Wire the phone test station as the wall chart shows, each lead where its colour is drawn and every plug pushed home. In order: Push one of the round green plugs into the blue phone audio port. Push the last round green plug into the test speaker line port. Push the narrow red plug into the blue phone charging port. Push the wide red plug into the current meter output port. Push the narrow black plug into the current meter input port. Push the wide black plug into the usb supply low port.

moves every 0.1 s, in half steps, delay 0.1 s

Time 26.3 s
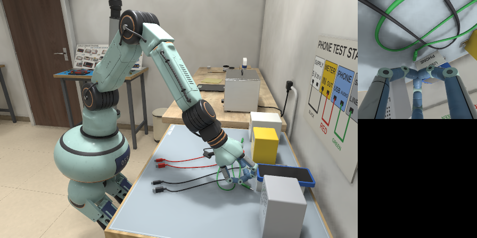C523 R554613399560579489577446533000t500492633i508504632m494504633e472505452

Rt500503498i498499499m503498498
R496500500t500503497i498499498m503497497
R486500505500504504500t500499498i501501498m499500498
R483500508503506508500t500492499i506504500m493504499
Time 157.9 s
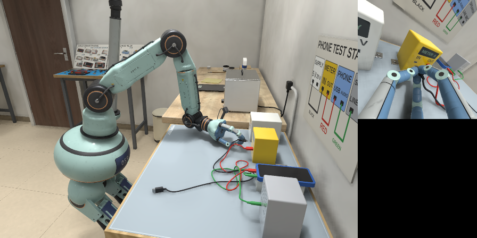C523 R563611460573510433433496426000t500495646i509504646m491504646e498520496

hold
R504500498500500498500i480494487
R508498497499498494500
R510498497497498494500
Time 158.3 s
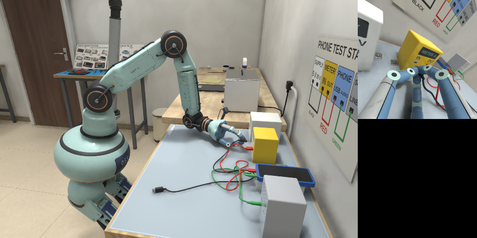C523 R564611460574509433433497426000t500495646i508504646m491504646e498520496

R510500495497498494500
hold
R504500498
R504500498
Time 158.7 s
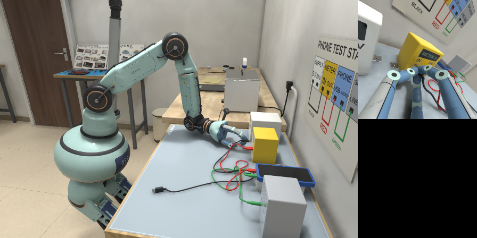C523 R565610459575506434434498425000t500495645i508504646m491504646e499522495

hold
R502502498
R502502498t500506497m519495489
R502502498
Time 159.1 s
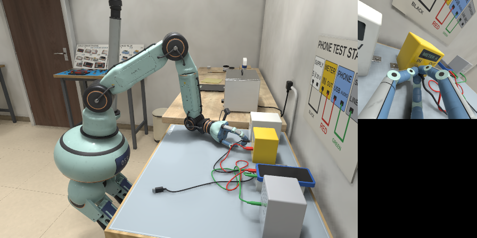C523 R566611459575506434434498425000t500495645i508504646m491504646e499523495

R502502496
hold
R500502498
R502502498
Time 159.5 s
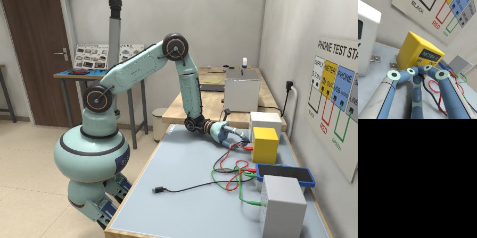C523 R566611458575506434434498425000t500495646i508504646m491504646e500523494

R502502496
R502502496
R500500500
hold
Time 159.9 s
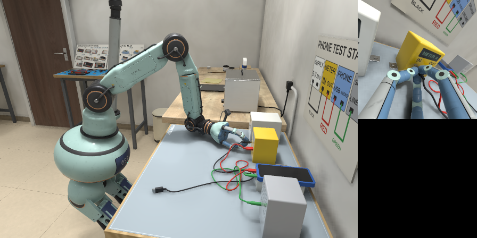C523 R566611458575506434434498425000t500495646i508504646m491504646e500523494

hold
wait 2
Rt501505498i479494487
R500500500t501507496i475492483m523493485
R498500500t501508495i475492482
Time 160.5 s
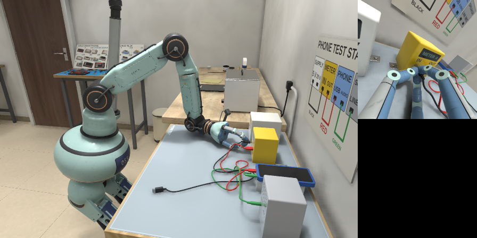C523 R566611458575506434434498425000t500495646i508504646m491504646e500523494

Rm524492484
R498500502i476492483m523493485
R500500502
R502500500
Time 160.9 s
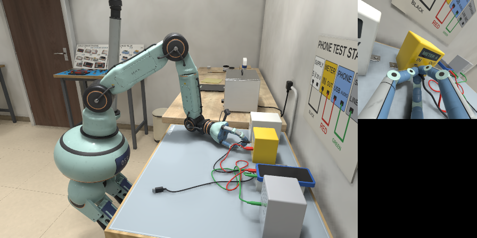C523 R566611458575506434434498425000t500495645i508504646m492504646e500523494

R504500500
R506500499
R506500499
R506500497
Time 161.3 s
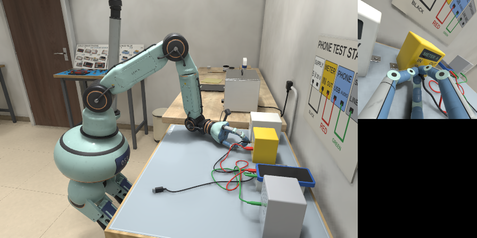C523 R567611458575506434434498425000t500495645i508504646m492504646e500523494

R508500497
R508500497t501506496i475492483
R508500497
hold
Rt501506497
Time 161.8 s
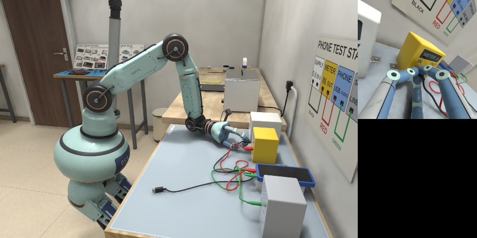C523 R567611458575506434434498425000t500496644i508505646m492504646e500524494

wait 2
R508500497t501508496i473490481m527491482
R510500497t501509496i472490480m527490481
R512500497m527491482
R514500495
R514500495t501508495m527491481
R516500494
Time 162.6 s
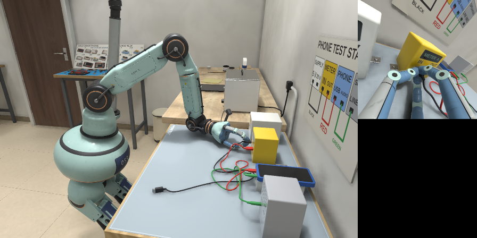C523 R568611458575506434434498425000t500496645i508505646m492505646e500524494

R516500494
R516500494
Rt501507496i472489479
R512500495
